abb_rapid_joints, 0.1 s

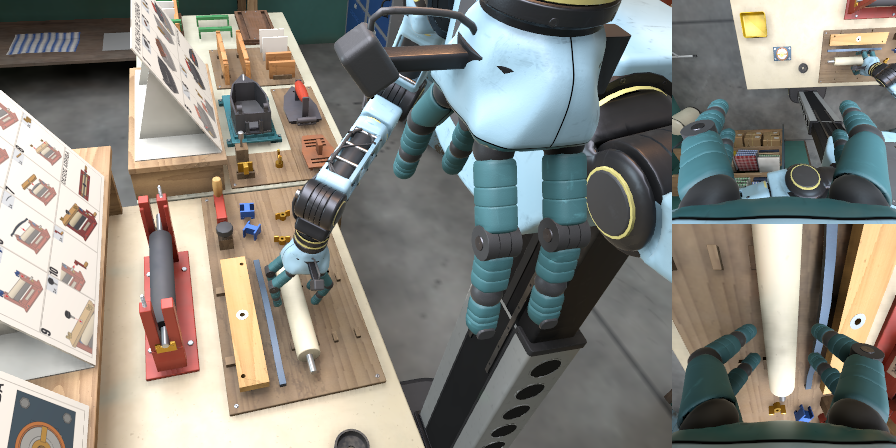R joints -4 29 -49 108 8 -77 51, 303 -121 856, 17 0 -98, 98 4 17, 56, tips 19 -36 131, 19 36 131, -19 36 131, -19 -36 131. L joints 169 72 -120 123 -44 116 -34, 272 281 1418, 0 0 -100, 0 -100 0, 112, tips 19 66 131, 19 -66 131, -19 -66 131, -19 66 131. Torso joints 899. Base. Camera 418 487 1636, -21 -69 -69, -97 22 7
T_ROB_R: MoveAbsJ [-3.8,29.4,-49.0,108.3,7.9,-76.7,50.5], vmax, fine, tool0;
T_ROB_R: g_MoveTo 56.2;
T_ROB_R: Set_thumb [18.7,-36.1,131.2];
T_ROB_R: Set_index [18.6,36.3,130.8];
T_ROB_R: Set_middle [-18.6,36.3,130.9];
T_ROB_R: Set_ring [-18.6,-36.1,131.3];
T_ROB_L: MoveAbsJ [168.7,72.1,-119.6,123.4,-44.4,115.5,-34.1], vmax, fine, tool0;
T_ROB_L: g_MoveTo 111.7;
T_ROB_L: Set_thumb [18.6,66.1,131.0];
T_ROB_L: Set_index [18.6,-66.1,131.0];
T_ROB_L: Set_middle [-18.6,-66.1,131.0];
T_ROB_L: Set_ring [-18.6,66.1,131.0];
Set_torso [898.7];
Set_base [0.0,0.0,0.0];

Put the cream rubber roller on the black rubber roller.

T_ROB_R: MoveAbsJ [-3.8,28.4,-49.5,104.5,6.9,-73.6,50.5], vmax, fine, tool0;
T_ROB_R: g_MoveTo 56.9;
T_ROB_R: Set_thumb [18.7,-36.2,130.5];
T_ROB_R: Set_index [18.6,37.0,130.8];
T_ROB_R: Set_middle [-18.6,37.0,131.0];
T_ROB_R: Set_ring [-18.6,-36.1,131.4];
Set_base [-0.1,0.0,0.0];
